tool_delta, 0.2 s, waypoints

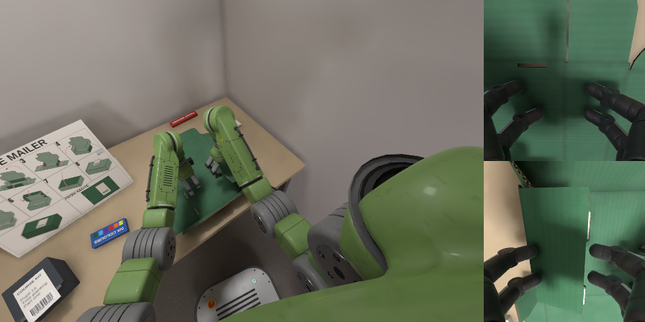R -68 633 431, 0 100 0, -79 0 -62, 59, tips 18 -39 138, 18 36 136, -18 36 136, -18 -36 136. L -222 708 406, 6 100 2, -60 2 80, 73, tips 19 33 141, 18 -57 143, -18 -33 142, -18 33 142. Base. Camera 722, 0 81 59, 100 0 0

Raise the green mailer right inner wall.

R498465490500500500501t500501499i500503503m500502503r500498503 L503498515497498499485t500502501i500514504m500500500r500500500 B500500500
